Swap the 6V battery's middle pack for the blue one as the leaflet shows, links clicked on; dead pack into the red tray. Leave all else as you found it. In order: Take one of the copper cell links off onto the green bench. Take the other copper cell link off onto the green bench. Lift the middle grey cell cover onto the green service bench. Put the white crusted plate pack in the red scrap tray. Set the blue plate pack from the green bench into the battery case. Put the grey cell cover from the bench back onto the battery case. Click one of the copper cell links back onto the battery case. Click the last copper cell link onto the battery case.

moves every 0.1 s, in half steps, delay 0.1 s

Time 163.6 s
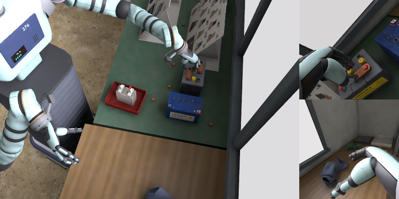C561 R447699321579561502503498400081t513490603i518589604m503590605e372732320 L546741429505600499401505515030t512481604i520440605m504439606e472713489

L421426528490500474500t501518500i500481500m501482499e473504585
L396438535489500468500t501518500i500481500m501482500
L381450538489500466500t501515500i500484499m500482500
L389458536492500472500t500513499m500488500
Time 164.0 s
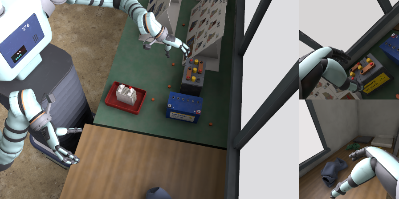C561 R447699321579561502503498400081t513490603i518589604m503590605e372732320 L525727436529595490406530514075t513503604i520415605m505416606e463716509

L409466528495500481500i500496499
L434472518496500487500
L458478512497500493500
L477488507
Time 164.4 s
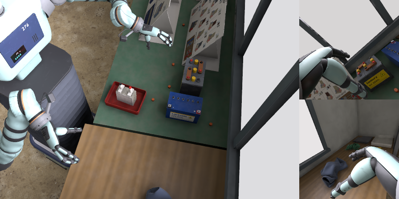C561 R447699321579561501503498400081t513490603i518589604m503590605e372732320 L511721441540591486410542513081t513510603i520411604m505410605e456717518

hold
hold
hold
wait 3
L498496500500500498500
